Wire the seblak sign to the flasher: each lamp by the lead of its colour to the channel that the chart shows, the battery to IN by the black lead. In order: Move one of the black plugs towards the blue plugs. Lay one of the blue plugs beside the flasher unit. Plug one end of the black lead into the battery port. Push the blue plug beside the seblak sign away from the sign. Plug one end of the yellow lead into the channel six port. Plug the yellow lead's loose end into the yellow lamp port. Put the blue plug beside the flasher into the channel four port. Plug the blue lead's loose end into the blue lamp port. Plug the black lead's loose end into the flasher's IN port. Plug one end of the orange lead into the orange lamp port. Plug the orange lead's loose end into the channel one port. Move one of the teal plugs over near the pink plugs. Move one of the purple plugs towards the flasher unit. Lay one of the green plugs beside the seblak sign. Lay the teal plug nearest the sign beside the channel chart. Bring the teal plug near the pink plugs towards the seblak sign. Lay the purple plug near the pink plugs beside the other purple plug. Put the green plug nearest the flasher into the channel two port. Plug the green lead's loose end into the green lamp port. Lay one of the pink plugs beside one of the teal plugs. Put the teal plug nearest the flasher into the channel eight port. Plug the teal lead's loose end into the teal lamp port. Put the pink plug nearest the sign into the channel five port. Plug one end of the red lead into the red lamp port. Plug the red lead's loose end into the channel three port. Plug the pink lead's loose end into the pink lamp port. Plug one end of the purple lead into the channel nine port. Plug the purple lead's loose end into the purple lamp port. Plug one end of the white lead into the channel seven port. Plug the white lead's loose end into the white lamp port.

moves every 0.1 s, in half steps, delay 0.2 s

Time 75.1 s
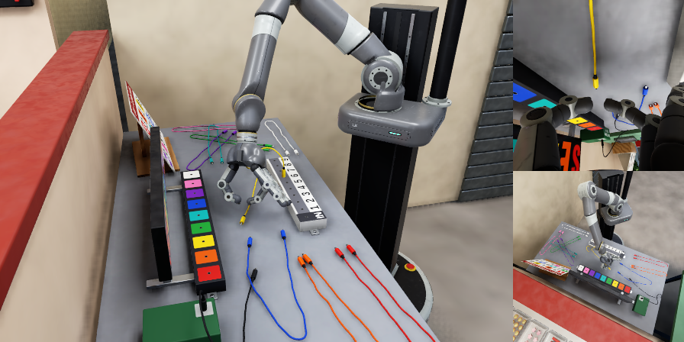C529 R487670508494588453596492474017t500479658i530622659m500519661r470624657e522532592

R501504497
R498518496498496496500
R496534495496492495500
R494542496496490495500
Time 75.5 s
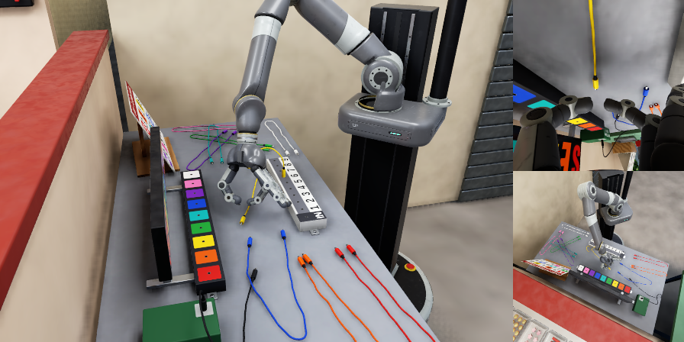C529 R487671507495588453596492474017t500479658i530622659m500519661r470624657e521534593

R497540497496492495500
R499532498498496496500
R500522500
R499514498
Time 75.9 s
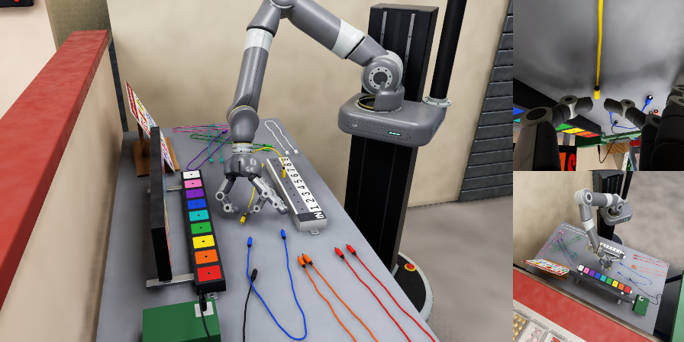C529 R487680506502586450597487481017t500479658i530622659m500519661r470624657e514544596

R500510500
hold
hold
hold
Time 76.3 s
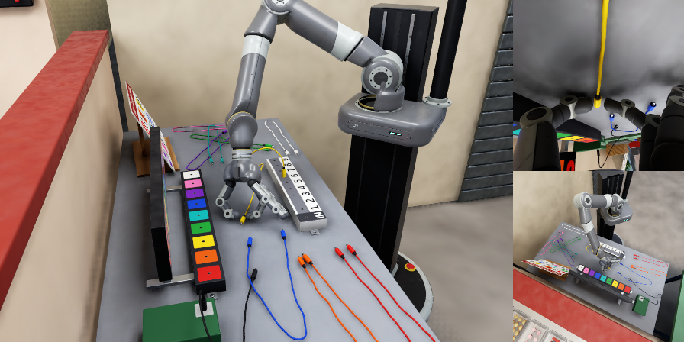C529 R486683506502587450597487481017t500479658i530622659m500519661r470624657e513546596

Rt500505500i500502498m500494499
hold
hold
Rt500504500m500495500
Rt500503500m500496500
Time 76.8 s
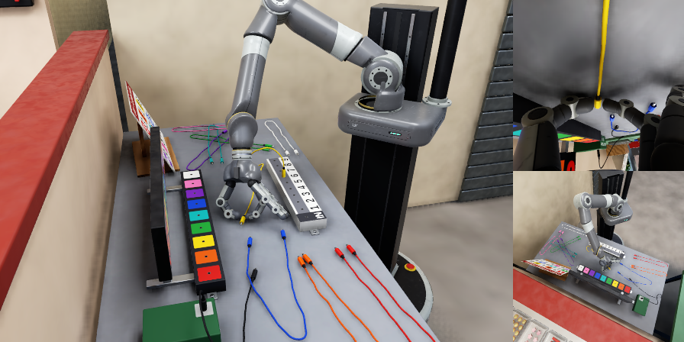C529 R486683506502587450597487481008t500482658i530622660m500514660r470624657e513546596

Rt500504500m500496500
Rt500502498m500495497
Rt500509493i500499500m500483489r500497503
Rt500516488i500496503m500473480r500493506
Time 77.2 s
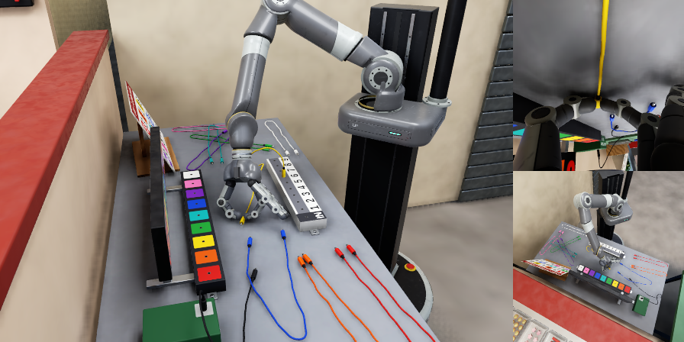C529 R486683507502587450597487481005t500484659i530621660m500512661r470624657e513545596

Rt500518487i500493506m500471478r500491508
Rt500519487i500494504m500470478r500492507
Ri500496503r500492506
Ri500496503r500493505
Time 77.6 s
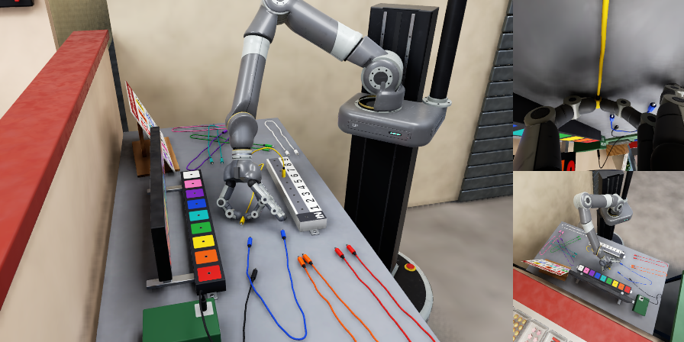C529 R486683506502587450597487481004t500484658i530613666m500512660r470616664e513545596

R499502498i500493505r500494504
Rt500520486i500496503r500494504
hold
Ri500497502r500496503
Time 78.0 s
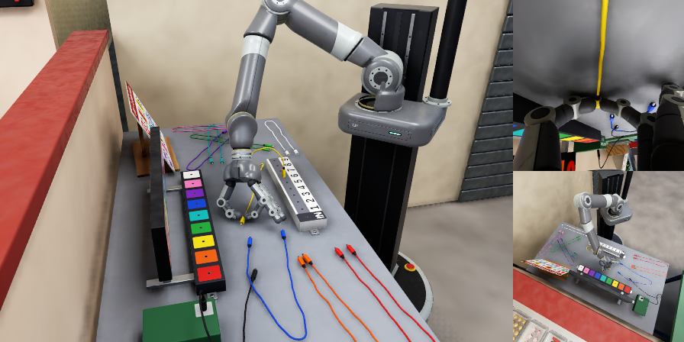C529 R487683506502587450597486481004t500484658i530611668m500512660r470609670e513546596

hold
hold
R500492500r500502499
R499480498
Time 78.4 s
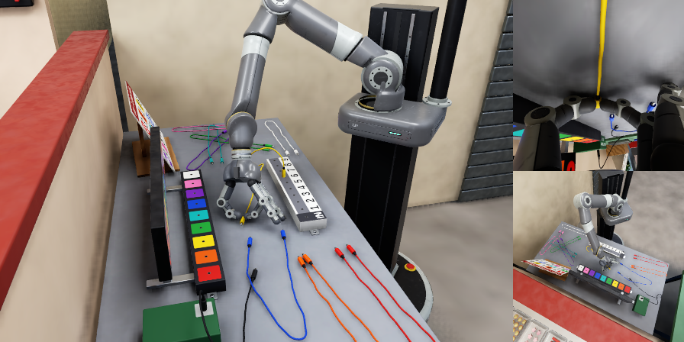C529 R487683506503587450597486481004t500484658i530610669m500512660r470605672e513546596

R498456496502498505500
R497436493509494509500
R493420484520488515500
R489416474529484522500e566406407
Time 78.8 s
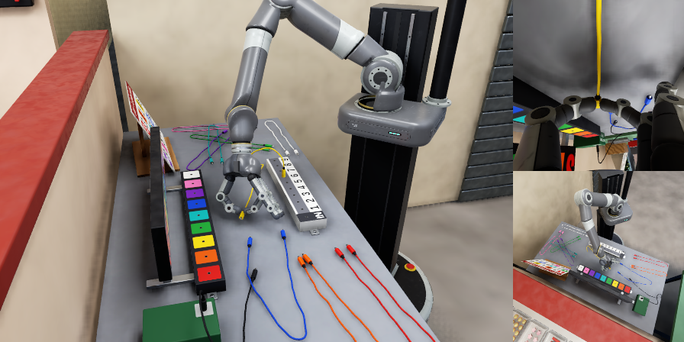C529 R486674506500588453598491483004t500484659i530606671m500512660r470606672e518537593

R484422465534476527500e564424403
R481434462538470527500e552448405
R476448456540466526500e538470404
R472462451541462523500
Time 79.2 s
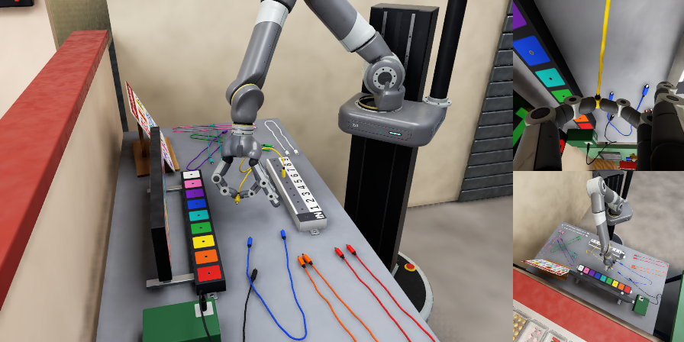C529 R483657500490596474599511501004t500484659i530606671m500512660r470606672e531521573

R471476449540458521500
R471492449538456520500
R472500451537456523500
R472502451537458525500
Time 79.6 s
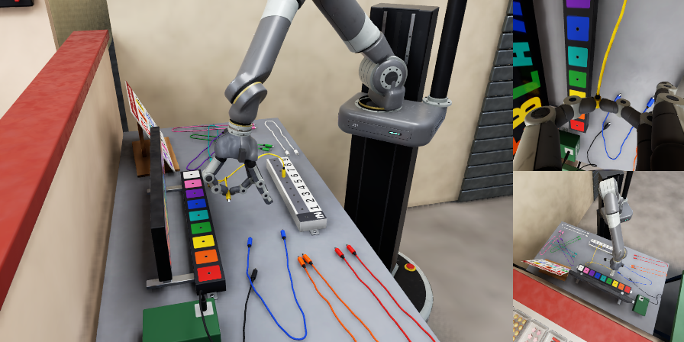C529 R476652490478598497591521536004t500484659i530606672m500512660r470606672e534521555

R476504452542460530500
R477504453546464534500
R478506455549468537500
R482516460552472538500
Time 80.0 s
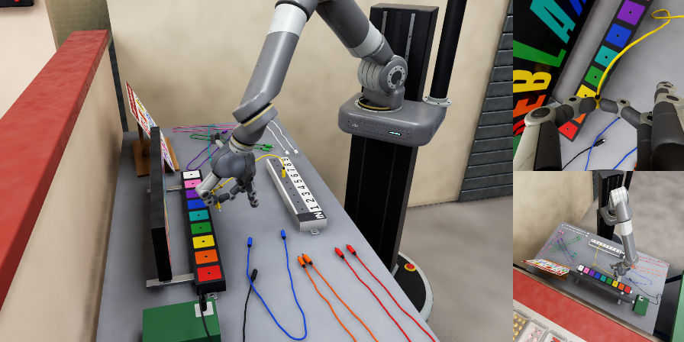C529 R470652480457589516570521568004t500484659i530606672m500512660r470606672e537527535

R484524463555478539500
R485534467550484539500
R490550472543488533500
R493550484530492524500e519588430
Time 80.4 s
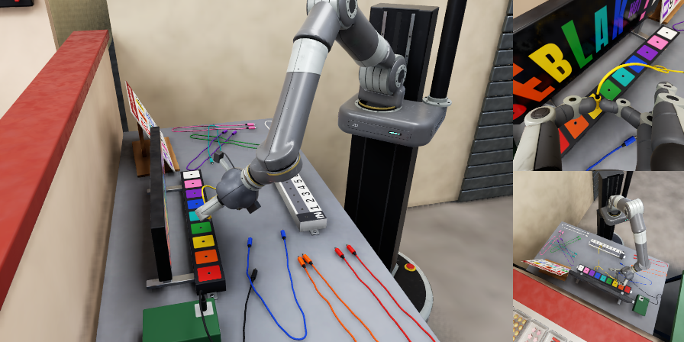C529 R465656473432563537552507585004t500484659i530606672m500511660r470606672e545543510

R498536495516496512500
R500520500t500519487i500501499m500473481
Rt500517488m500476484r500501499
Rt500514491i500499500m500480488r500499500
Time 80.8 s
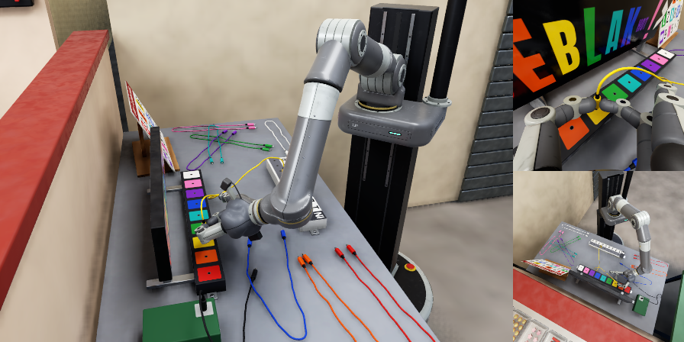C529 R464664471425550542549499587004t500484659i530606672m500511660r470606672e547556500

Rt500510493m500486492
Ri500504498r500503498
Ri500507496
hold
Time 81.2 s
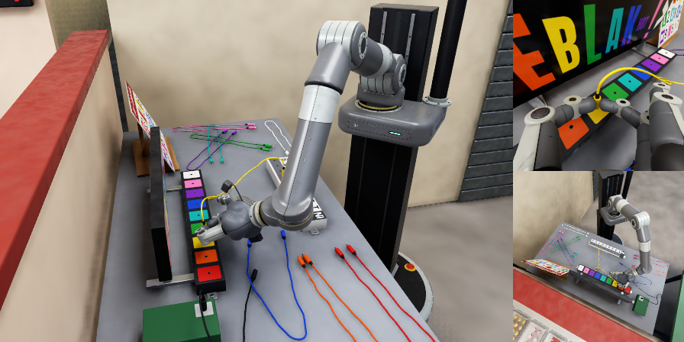C529 R464664470424550542549500587004t500484659i530600675m500511660r470600675e547556500

hold
R495508502503500507500
R491516504504500514500
R492520501504500514500t500511492i500501499m500484490r500505497
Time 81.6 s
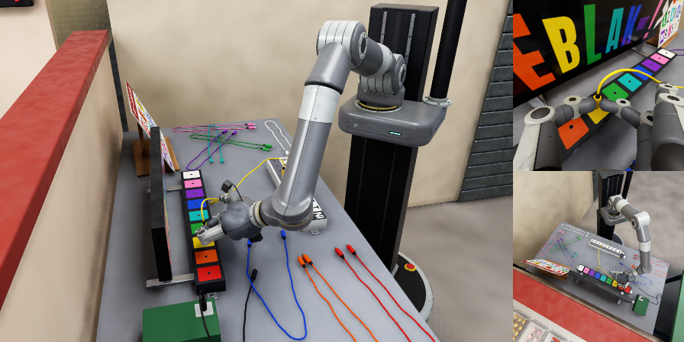C529 R464664471423548543549500587004t500484659i530607671m500511661r470603674e547557499

R494518501505500511500t500510493m500485491
R496516502503500507500
R500514500
R501512502
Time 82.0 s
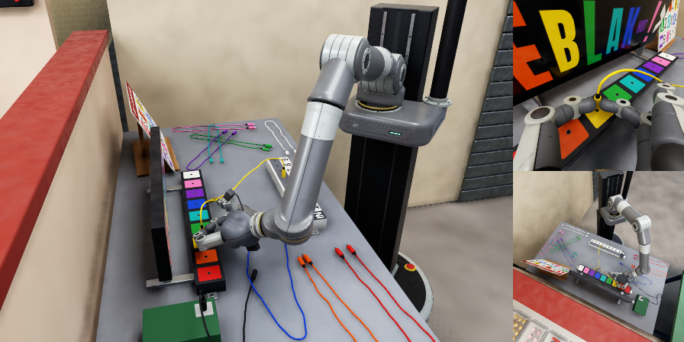C529 R462669471420540544549501587004t500484659i530604673m500511661r470607671e549564495

R501512502
Rt500512492m500482489
Rt500514491m500480487
Rt500516489m500477484
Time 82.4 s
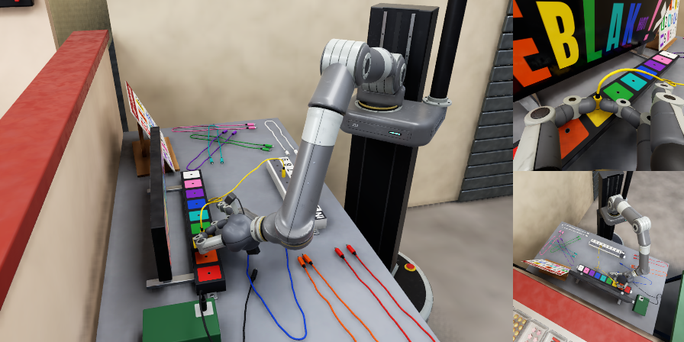C529 R462670471420540544549502587004t500484659i530603673m500512661r470607671e549566494

Rt500517488m500474482
R500506500t500520486m500470478
R500512500
R501518502
R501522502
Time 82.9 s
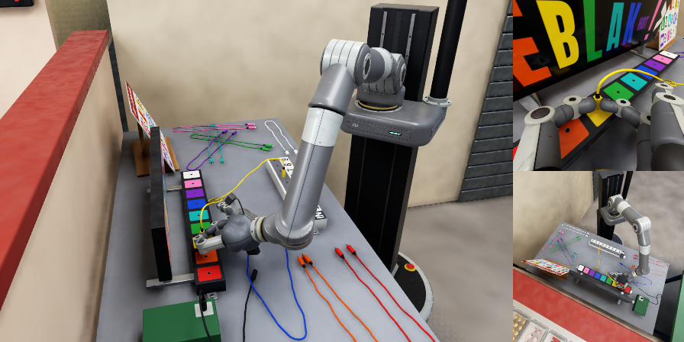C529 R462670471420540544549502587004t500484659i530603673m500512660r470607671e549566494

R501526502
hold
R498518501
R498516501
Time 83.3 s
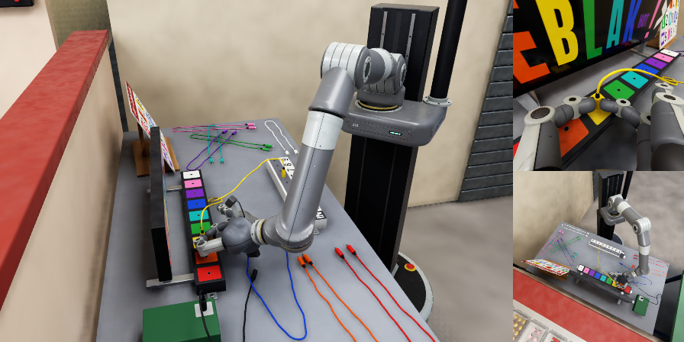C529 R462672471419540544549502587004t500484659i530603673m500512660r470607671e549568494

R498512501
hold
hold
R497502499500500500500
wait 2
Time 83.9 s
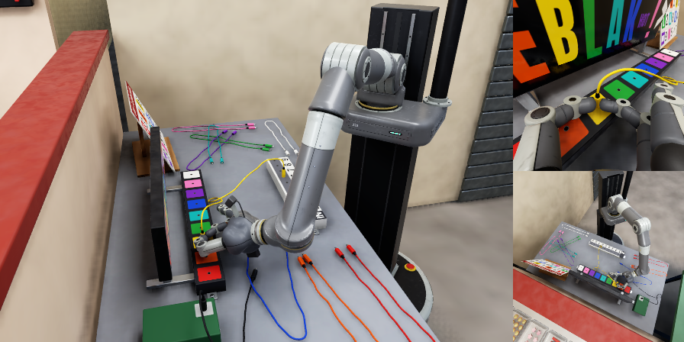C529 R462672471420540544549502587004t500484659i530603673m500512660r470607671e549567494

hold
R500500500
hold
hold
hold
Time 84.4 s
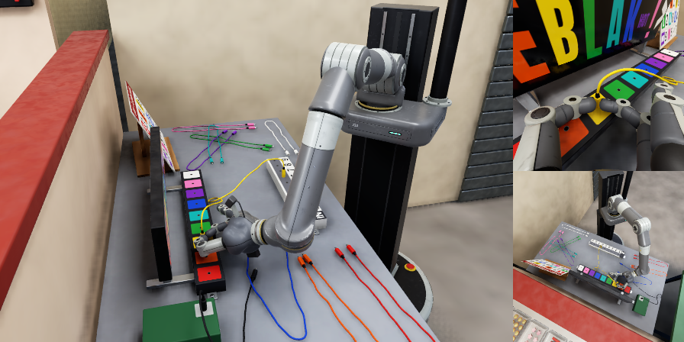C529 R462672471419540544549502587004t500484659i530603673m500512660r470607671e549567494

Rt500514490i500504498m500478485
Rt500504498i500501499m500493497
Rt500499500i500499500m500501500
Rt500497500i500499501m500502500
Rt500496500m500504500
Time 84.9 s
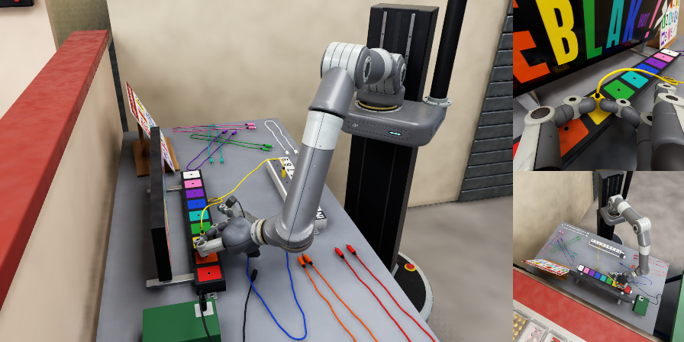C529 R462672471420540544549502587004t500484659i530604673m500511661r470607671e549567494

Rt500495500i500502499m500506500r500501499
Rt500496499i500511493m500506500r500508494
Rt500498499i500515489r500511492
Ri500514489r500511492
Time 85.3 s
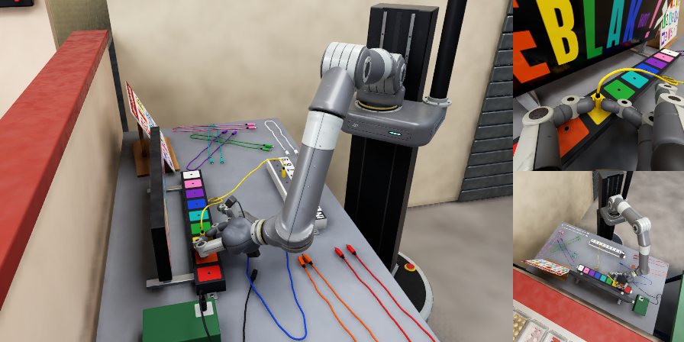C529 R462672471420540544549502587012t500480659i530604673m500516660r470607671e549567494

Ri500510492
Ri500508493r500509492
Ri500506495r500507494
R500502500r500507494
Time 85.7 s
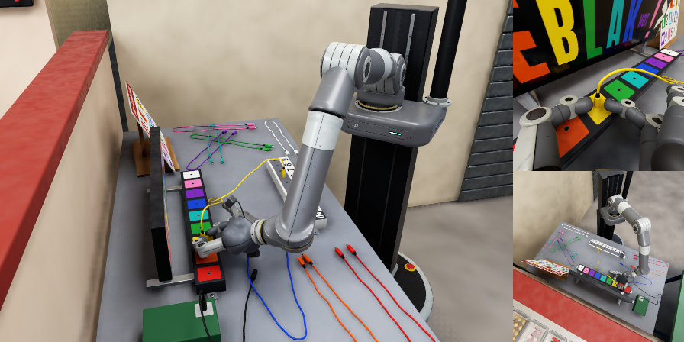C529 R462672471420540544549502587017t500479658i530620661m500519661r470617664e549567494

R500506500
R505506498501500497500t500501500
R518492492
R528478485
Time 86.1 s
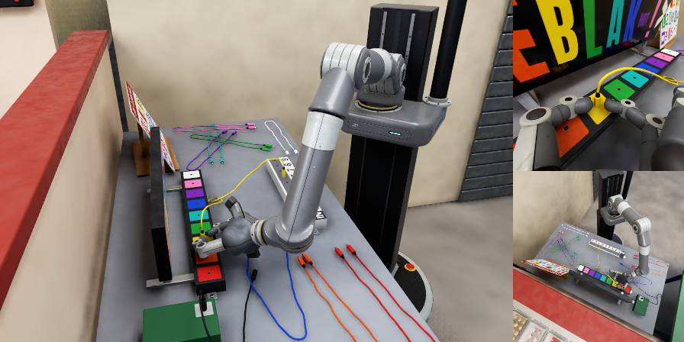C529 R462673471420540544549502587017t500479658i530624657m500519661r470625657e549568494

R535466480
R534460483
R523446488
R511434495498500501500
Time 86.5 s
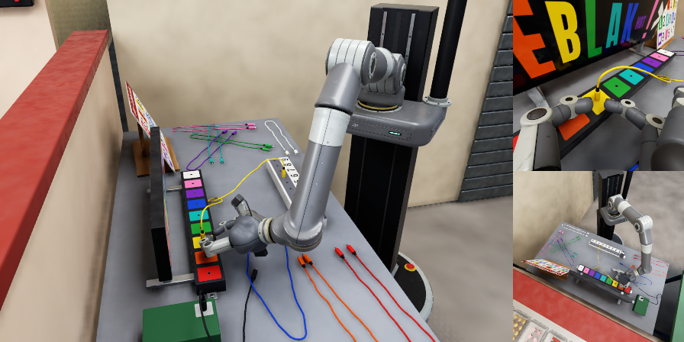C529 R469667467420541544548501587016t500479658i530624657m500519661r470625657e554562493

R504420498496502502500e507440525
R500410500488504503500
R498404501471506504500
R501404502456510504500
